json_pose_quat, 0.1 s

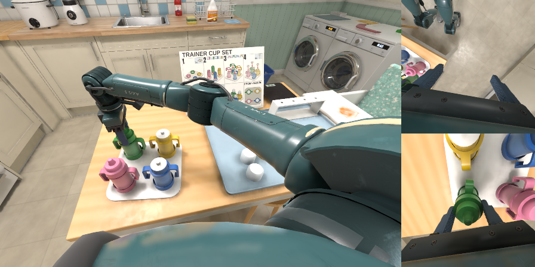R 585 -29 112, 0 -1 -100, -95 30 0, 60. L 262 361 372, 0 0 -100, 0 100 0, 110. Base. Head -32 45. Camera 98 -43 529, 60 -37 -71, -53 -85 0
{"right": {"position": [0.585, -0.029, 0.112], "rotation": [0.003, 0.591, -0.806, 0.003], "gripper": 0.060}, "left": {"position": [0.262, 0.361, 0.372], "rotation": [0.000, 0.000, 1.000, 0.000], "gripper": 0.110}, "base": [0.000, 0.000, 0.000], "head": [-0.554, 0.787]}

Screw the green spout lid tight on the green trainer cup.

{"right": {"position": [0.584, -0.028, 0.111], "rotation": [0.000, 0.591, -0.806, 0.002], "gripper": 0.075}}
